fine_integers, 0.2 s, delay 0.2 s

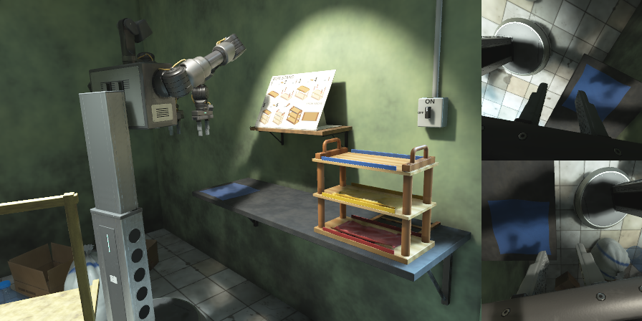R 391 -104 1172, 0 0 -100, -100 10 0, 40. L 391 105 1172, 0 0 -100, 99 -10 0, 41. Base. Camera -994 -1284 1368, 81 56 -19, 56 -83 -6
39129,-10398,117167,21073,-23276,34,3977,39059,10501,117227,-23283,-21039,-1,4095,0,0,0

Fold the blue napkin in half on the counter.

39104,-10323,117154,21070,-23271,49,3978,39051,10638,117210,-23290,-21047,0,4095,-2,0,-1348
